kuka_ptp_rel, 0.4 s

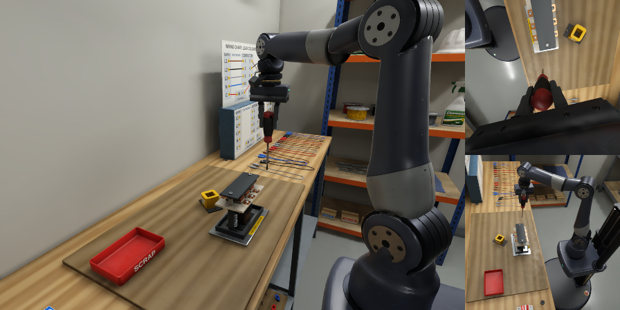R joints 35 19 68 -2 92 50, 408 -255 304, 0 -4 -100, 100 7 0, 33. Torso joints 480. Base. Camera 194 477 489, 39 -85 -36, -91 -42 -1

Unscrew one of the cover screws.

PTP_REL {A1 -6.23, A2 -0.21, A3 -5.22, A4 0.90, A5 6.70, A6 55.43}
GRIP(0.0)
